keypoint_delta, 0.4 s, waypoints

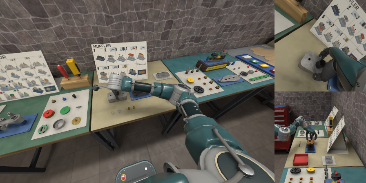R -146 496 414, -1 100 0, -26 0 97, 64, tips 15 7 125, 23 86 126, 6 86 125, -10 42 56, -22 42 51. Base. Head -16 49. Camera 547, 0 75 66, 100 0 0

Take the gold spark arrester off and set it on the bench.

R500484500505500485497500514t500493500i500507500m500507500r500500503l500498504 B500500500 E500500
